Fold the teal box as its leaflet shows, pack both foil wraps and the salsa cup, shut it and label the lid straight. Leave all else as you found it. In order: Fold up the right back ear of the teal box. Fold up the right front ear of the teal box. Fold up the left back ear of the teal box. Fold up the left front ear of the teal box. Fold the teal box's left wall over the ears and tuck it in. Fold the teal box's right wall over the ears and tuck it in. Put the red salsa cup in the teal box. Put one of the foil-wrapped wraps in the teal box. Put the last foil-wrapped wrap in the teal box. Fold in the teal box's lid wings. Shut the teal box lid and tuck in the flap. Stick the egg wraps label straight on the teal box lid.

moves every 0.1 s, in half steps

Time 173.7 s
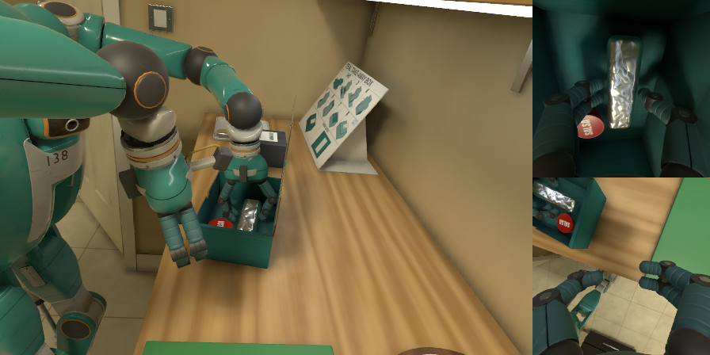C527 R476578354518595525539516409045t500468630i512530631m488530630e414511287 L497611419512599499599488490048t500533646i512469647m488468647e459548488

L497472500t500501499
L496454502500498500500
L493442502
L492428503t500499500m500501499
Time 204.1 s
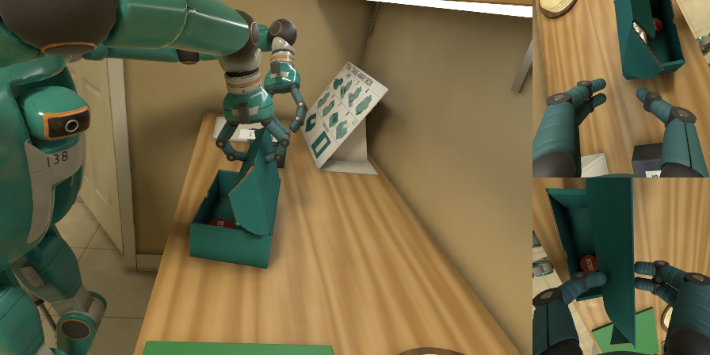C527 R499573411523596512597478488033t500473627i512523630m488523630e452507337 L512572457507581441407527526042t500530646i512471647m488471647e444544525

R511508497500500503500
R511508497500500503500
hold
hold
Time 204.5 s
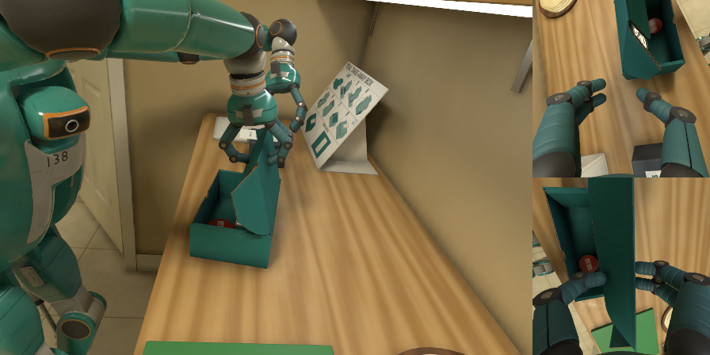C527 R500574410522597512597479488033t500473627i512523630m488523630e453508338 L512572457507581441407527526042t500530646i512471647m488471647e444544525

Rt500503501i500497500m500497500
hold
hold
Rt500503500i500497500m500497500
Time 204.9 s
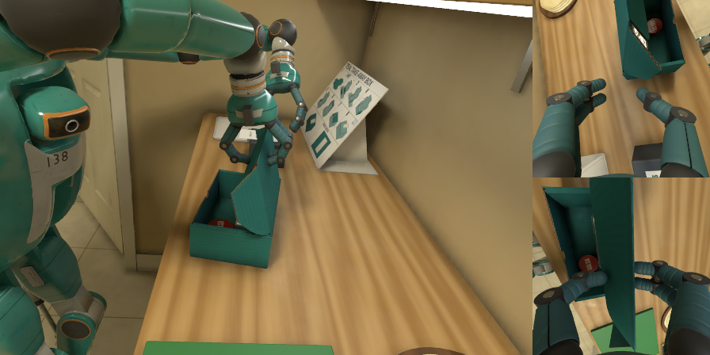C527 R500574410522597512597479488031t500474629i512521630m488522630e453508338 L512572457507581441407527526042t500530646i512471647m488471647e444544525

Rt500504499m500496499
Ri500497499
Rt500506498i500496499m500495499
hold
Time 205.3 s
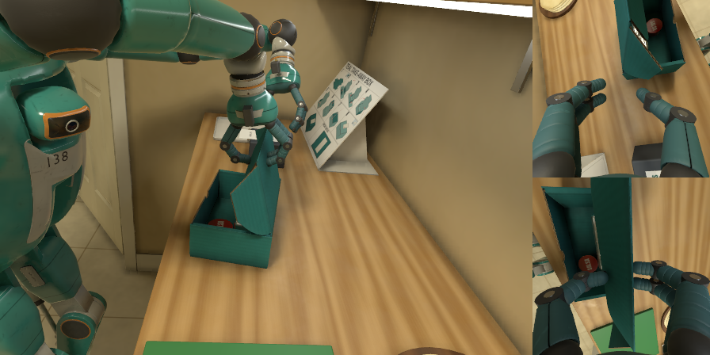C527 R500574410522597512597479488028t500475628i512520630m488520630e453508338 L512572457507581441407527526042t500530646i512471647m488471647e444544525

Rt500506498i500495499m500495499
Rt500506498i500495499m500495499
Rt500507498i500495499m500494499
Rt500507497i500495499m500494499
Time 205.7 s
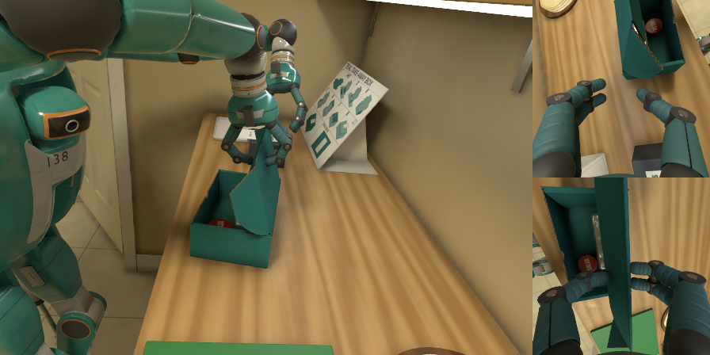C527 R500574410522597512597479488022t500478628i512518629m488518629e453508338 L512572457507581441407527526042t500530646i512471647m488471647e444544525

Rt500507497i500495499m500494499
Rt500507497i500494499m500494499
Rt500507497i500494498m500493498
Rt500508497i500494498m500493498
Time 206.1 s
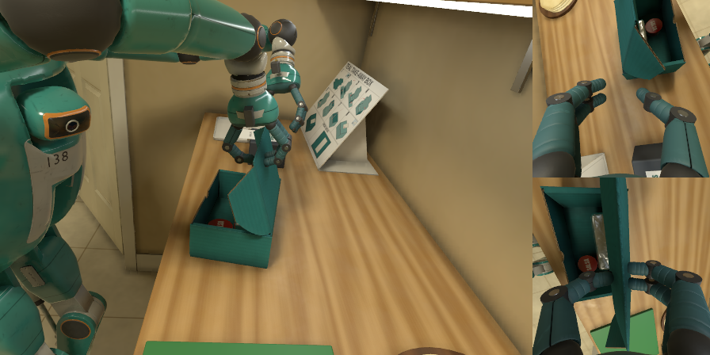C527 R500574410522597512597479488015t500482627i512514629m488515629e453508338 L512572457507581441407527526042t500530646i512471647m488471647e444544525

Rt500508497i500493498m500492498
Rt500508497i500493498m500492498
Rm500494499
Rt500505498i500497500m500497500
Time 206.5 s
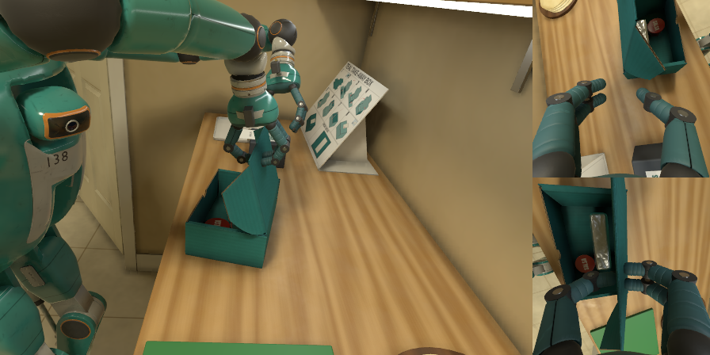C527 R500574410522597512597479488006t500487627i512510628m488510628e453508338 L512572457507581441407527526042t500530646i512471647m488471647e444544525

Rt500503499i500499501m500499501
Rt500501500
hold
R500500500t500500499i500499499m500499499
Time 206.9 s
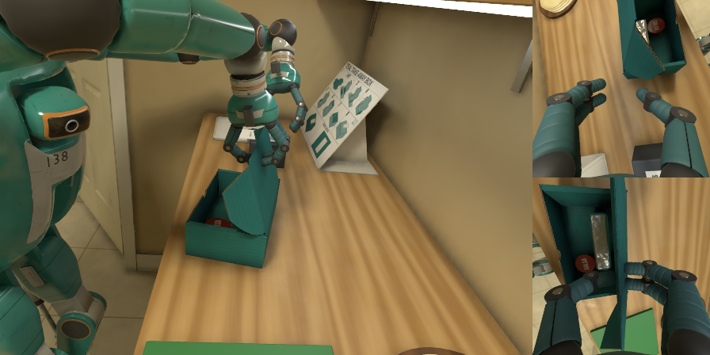C527 R500574410522597512597479488007t500486627i512510629m488510629e453508338 L512572457507581441407527526042t500530646i512471647m488471647e444544525

Rt500499499i500501499m500501499
R501500501t500498500i500502499m500502499
R500496500t500501499i500500499m500500499
R497494500t500499500i500500499m500501500
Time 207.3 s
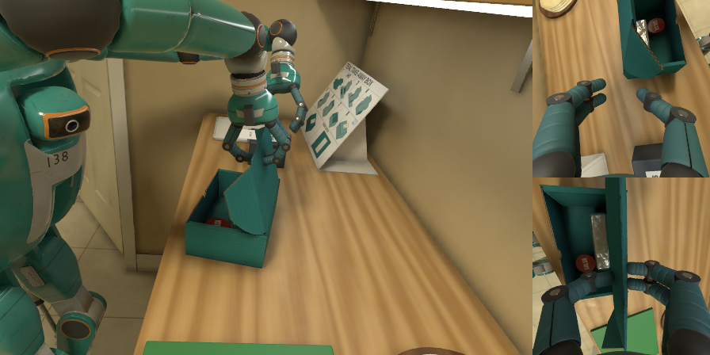C527 R500573410522597512597479488012t500484627i512513629m488513629e453508338 L512572457507581441407527526042t500530646i512471647m488471647e444544525

R496490502t500491502i500510500m500510500
R496488502t500486502i500515501m500515501
R494488500t500491501i500511500m500511500
R494490500t500486501i500515500m500513500
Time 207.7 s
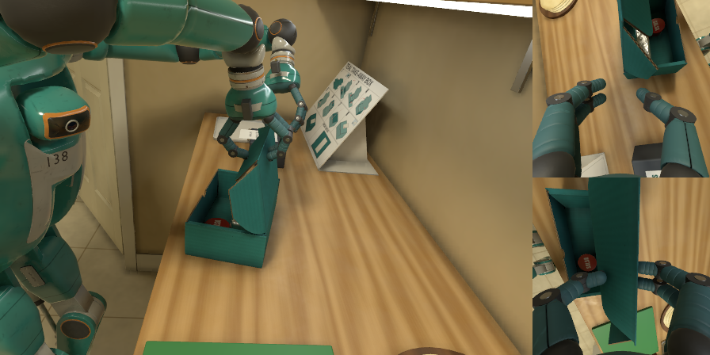C527 R499571410522597512597479488036t500472629i512526630m488526630e452507338 L512571457507581441407527526042t500530646i512471647m488471647e444543525

R497486500t500488501i500507500m500506500
R499480499t500489502i500503501
R500476500500500497500m500500501
R501476499
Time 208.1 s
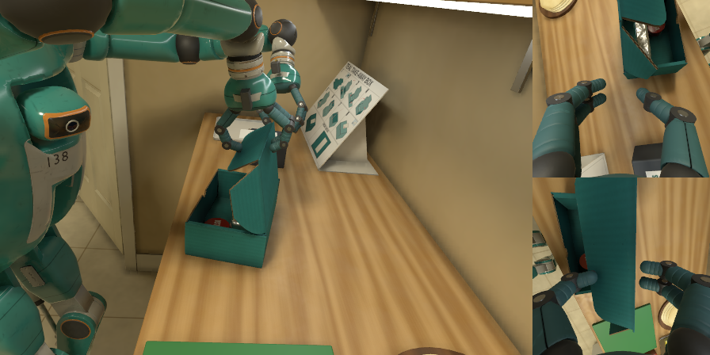C527 R499566410523597512597478488053t500460631i512531631m488530630e451504337 L512572457507581441407527526042t500530646i512471647m488471647e444544525

R506474497t500501500
R513470495500500503500t500503500
R517468494500500506500t500505500
R517470494502500507500t500507499
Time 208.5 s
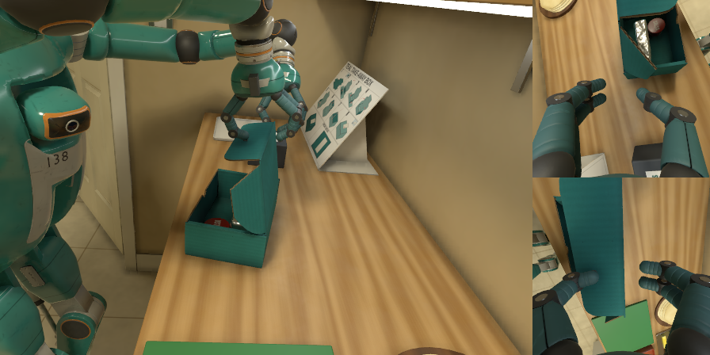C527 R501560409520597512597481488050t500463631i512530631m488530631e451503338 L512572457507581441407527526042t500530646i512471647m488471647e444544525

R514476494500500506500t500506499
R507488495
hold
hold
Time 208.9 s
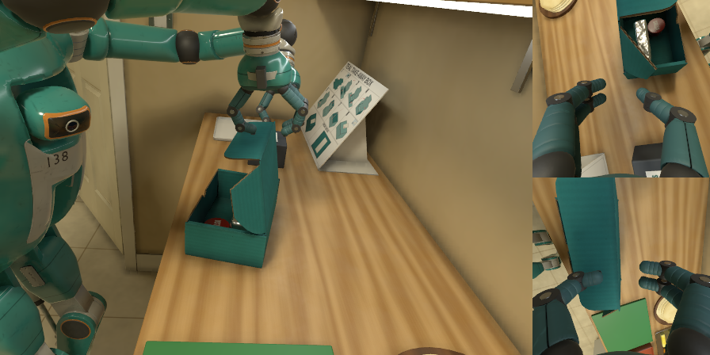C527 R503557409519598512598483488045t500468630i512530631m488530631e451502339 L512572457507581441407527526042t500530646i512471647m488471647e444544525

R500500459510496501500t500499501i500499500m500499500
R498500417521492501500t500502500i500497499m500497499
R499502395524492500500t500501500i500499500m500499500
R499502398524492500500t500503499i500497499m500497499e455526396
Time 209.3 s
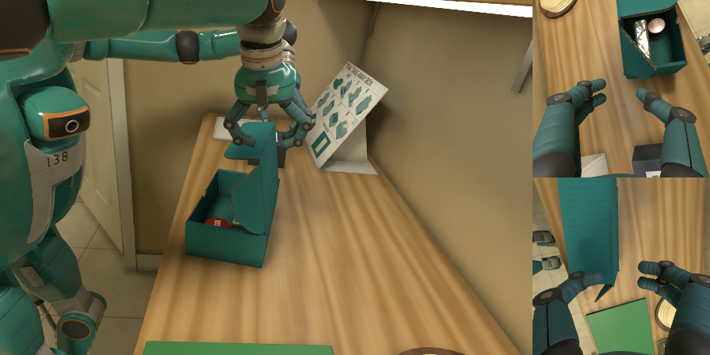C527 R503557392517595527598485491042t500469630i512529630m488528630e446506322 L512572457507581441407527526042t500530646i512471647m488471647e444544525

R499500404524492500500t500501499i500501500m500501500e450524407
R498504408523492499500 L499502501
R496530431521488495500 L497502492
R494556456521486492500 L495502485500502503500
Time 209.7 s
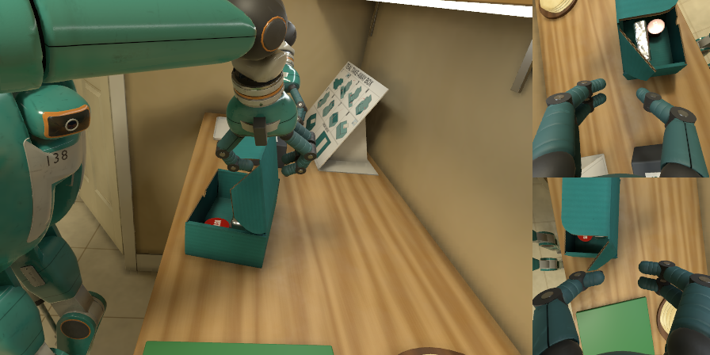C527 R502560376517589542599484495042t500470629i512529630m488529630e436513303 L512572457507581441407527525042t500530646i512471647m488471647e443543525

R494576483521484486500 L495500482
R493582502519484485500 L492500482501504501500
R492554523512488490500 L488500472501504501500
R493518540504492496500e513506509 L484500461500504500500
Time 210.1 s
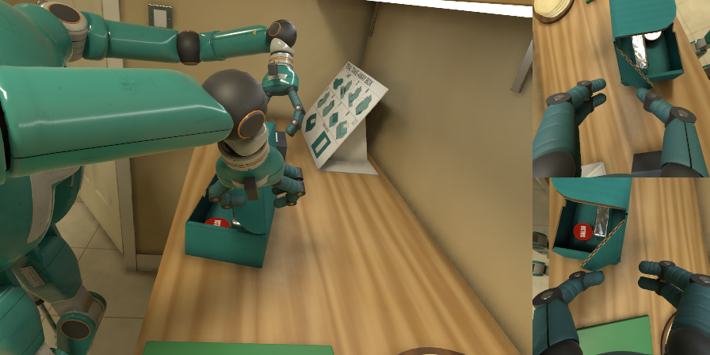C527 R501574377519581556597475503042t500470629i512529630m488529630e432524296 L510572451504581442408525528042t500530646i512471647m488471647e445544523

R491504548499488499500 L480502457501510499500
R486506550497484497500 L476506459503516497500
R488502549497484492500 L476504459501518493500
R488504546497484489500 L476506459500518489500
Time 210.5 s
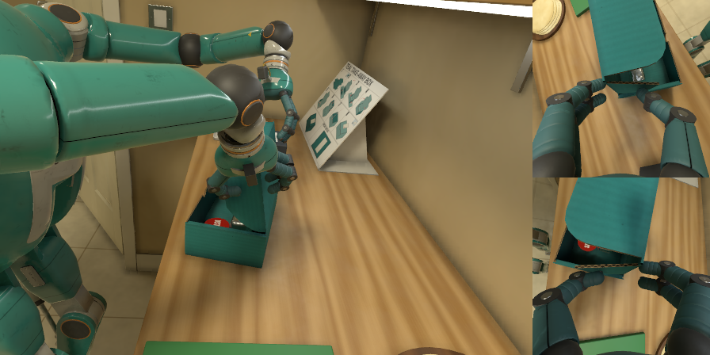C527 R498575388516581556594471515042t500470629i512529630m488529630e436524301 L505573441501582442413529539042t500530646i512471647m488471647e447545520

R483508533495488482500 L473510473499512480500
R478510521495492473500 L473512488498506473500
R475512512496496469500t500500501 L470514500496502469500
R473514508496500469500 L470516503494502468500e455512548
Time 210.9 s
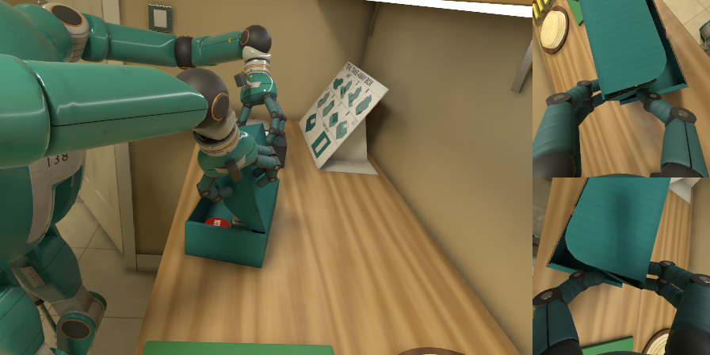C527 R494578392530579554586453521042t500470629i512529630m488529630e435523299 L499575439515579441422547542042t500530646i512470647m488471647e442548526

R473516502497500468500 L472520504494500468500e452510549
R473518502496500466500 L473522505494500468500i500501499
R476524502494500468500i500499500 L473526505494500468500
R480522501497500468500e488526486 L479524505494500468500
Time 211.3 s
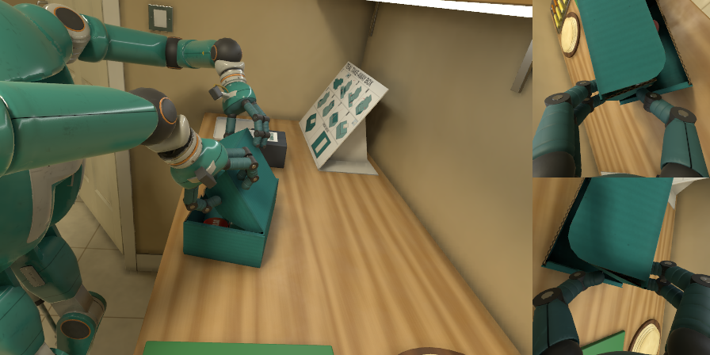C527 R489582392549571551572434523043t500470630i512531630m488529630e431524295 L494580440534571438437566540043t500530646i512470647m488471647e432550535

R482524502497500468500i500498500 L479526505494500468500
R480524501497500468500i500497500 L480526506494498468500i500502500
R483520495500504470500 L483522512493496472500
R488514489500506476500 L486518515493496478500i500503500
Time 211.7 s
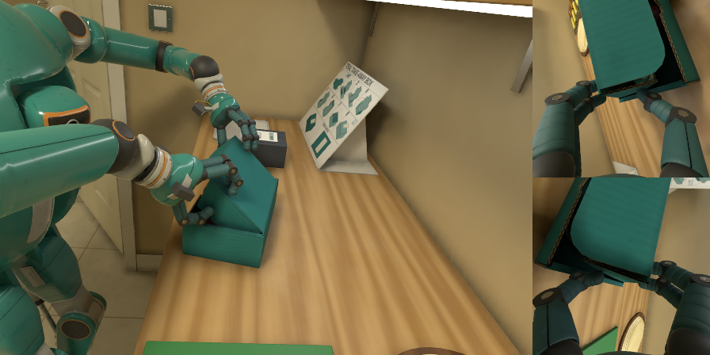C527 R485586391564558550556420522043t500470630i512531631m488529630e428534292 L490585442550558436452580536043t500531646i512470647m488471647e421555542

R495508490501504484500i500496499 L493510510495498487500
R498504496
Lt500499499i500503499
Ri500496499 L500502500t500499500
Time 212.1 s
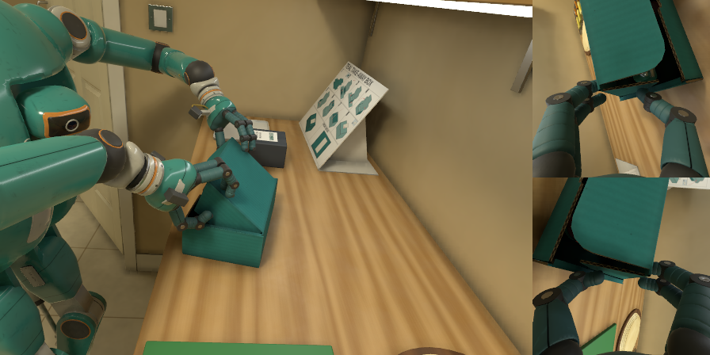C527 R485587390567555549552417521043t500470630i512530631m488529630e426538291 L490585443552556435455582534042t500530645i512471647m488471647e418557543

R500500497500500503500t500496501i500501501m500504502
R492494479499504513500t500491508i500508511m500510511
R486488462498508523500t500486512i500510513
R489486471498510528500t500492509i500508509 Lt500501500
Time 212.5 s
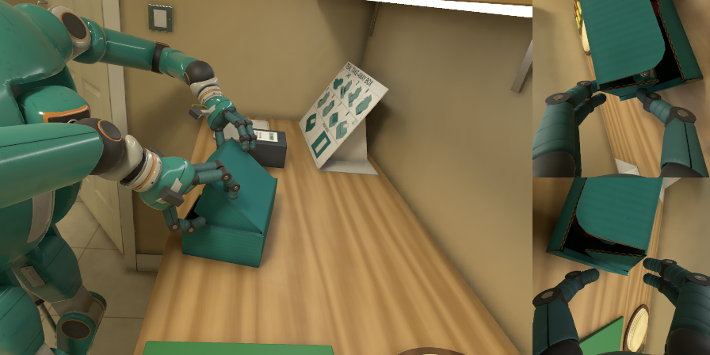C527 R483585385562563546562424519062t500459639i512538642m488539640e424533289 L489585443552556435455582534042t500530646i512471646m488471647e418557543

R494488489499510534500t500497504i500504503m500503503
R498486496497512535500
R497486497494514536500t500499501i500501499
R494488497494514536500t500500499e521460522 Li500501500
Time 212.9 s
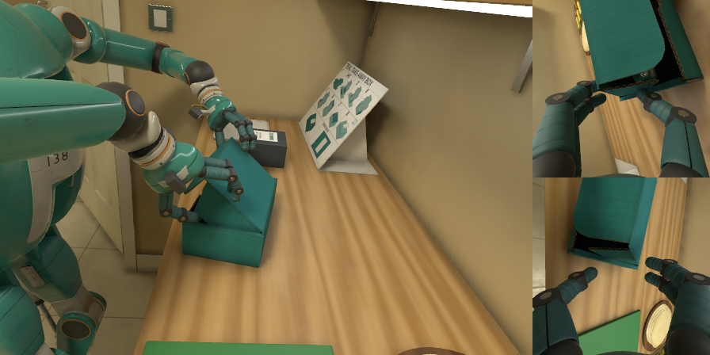C527 R481583384547579539581444515065t500458642i512540642m488541642e426523292 L489585443552556435455582534042t500530646i512471646m488471647e418557543

R494488497494514533500t500500499
R496488496493514534500
R496488496493516534500
R496488499491516533500
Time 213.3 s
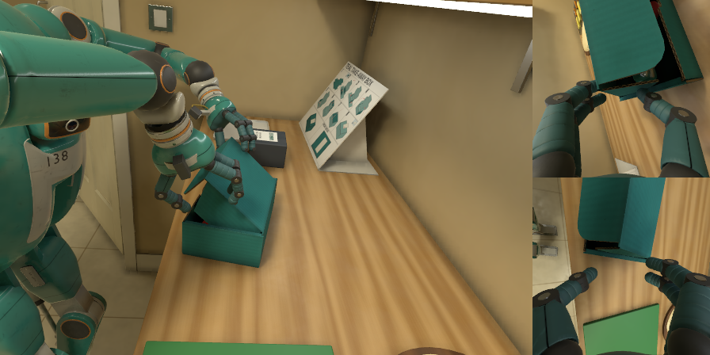C527 R480581383530590531594467507065t500458641i512540642m488541642e431517297 L489585443552556435455582534043t500530646i512471646m488471647e418557543

R496490499490516532500
R494490497490516532500
R496490496488518530500
R497490497487518532500
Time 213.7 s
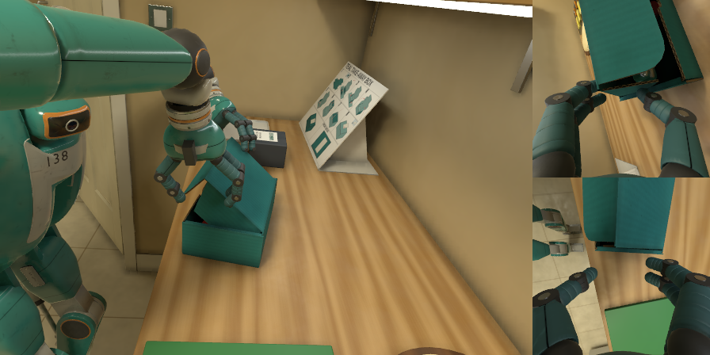C527 R478578382510597520599490496065t500458641i512540642m488541642e436515303 L489585443552556435455582534043t500530646i512471646m488471647e418557543

R497490500487516529500t500502497i500498497m500498497
R499492516488514525500t500504500i500497500m500496500
R501496537489512517500t500501499i500498498m500498498 Li500502501
R507502569t500504500i500497500m500497500e542494569
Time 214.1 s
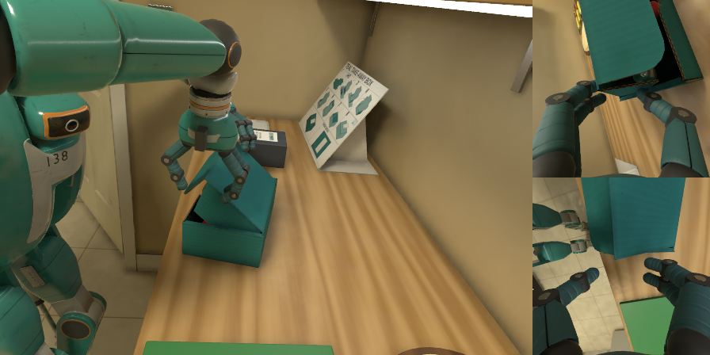C527 R478577387496599512599506487060t500461640i512538640m488538640e443514313 L489585443552556435455582534043t500530646i512471647m488471647e418557543

R512506596497502500500t500509499i500493499m500493499e544494582
R514508603498500496500t500501496i500497493m500497493e542500587 Li500502500
R514510594500500494500t500501493e533504579
R508510559501500490500i500500494m500500494 Li500502499
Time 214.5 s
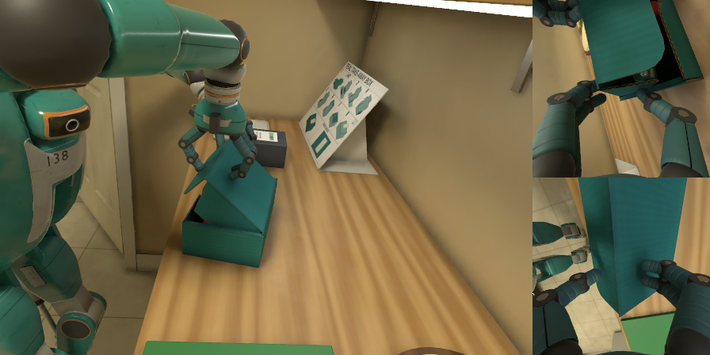C527 R480579408498599511599503487051t500465635i512533634m488533634e452513332 L489585443552556435455582534043t500530646i512471647m488471647e418557543

R501514520499502486500i500500497m500500497
R499514501499502486500t500503500i500499500m500499500
R499516499499500486500t500506502i500494498m500494498 Li500502499
R500516500498500485500t500499502i500500499m500500499
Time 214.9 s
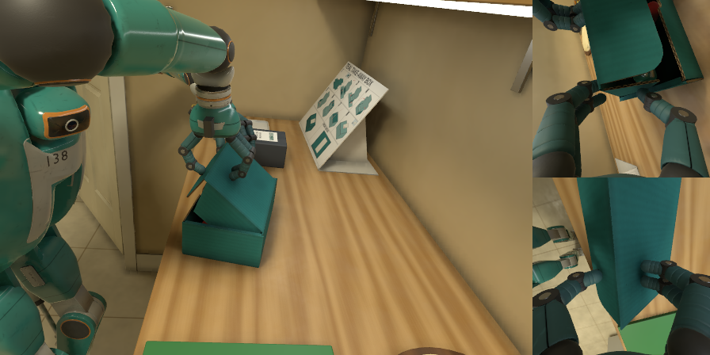C527 R480582409510599510599492486047t500467634i512531632m488532632e452513333 L489585443552556435455582534042t500531646i512472647m488471647e418557543

R499516499497500486500t500501500i500498499m500497499
R500514500499500486500i500499499m500498499 Li500499500
R501512499498502485500t500503497i500498498m500497498
R503510500498502485500i500498498m500497499
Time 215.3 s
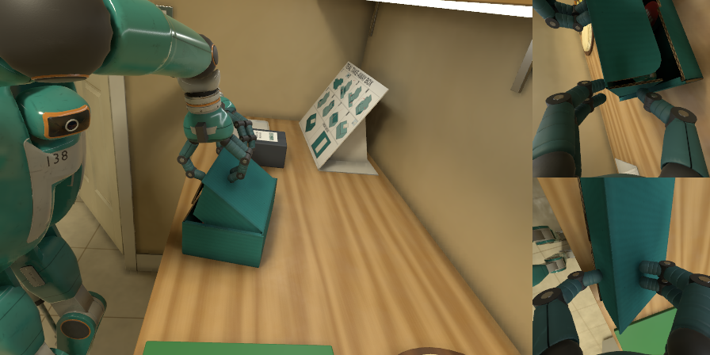C527 R481584409521597508597480485045t500467632i512529631m488531630e452512333 L489585443552556435455582534042t500531646i512472646m488471647e418557543

R503510500498500485500t500503496i500498498m500497499
R501510499498500485500
R501510499498502485500t500502499i500499500
R501508499498500490500
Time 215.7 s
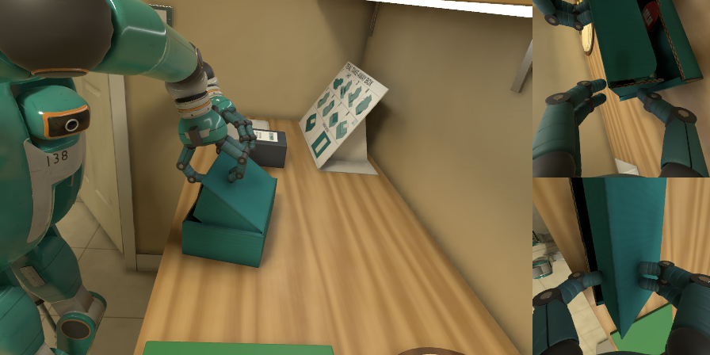C527 R481586409533594506594469485042t500469630i512528630m488529629e452511334 L489585443552556435455582534042t500531646i512472646m488471647e418557543

R501506499500500497500t500503499i500497500m500496500
hold
hold
Rt500502500
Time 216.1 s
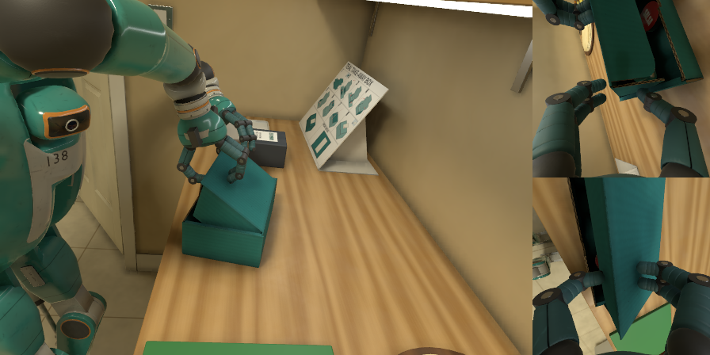C527 R482586409533594506593468485040t500470629i512526630m488528629e452511334 L489585443552556435455582534042t500531646i512472646m488471647e418557543

hold
Rt500501500 L500500503
R501504499500500500500m500498501 L500500511
R501504499500500497500i500501500 L501498520
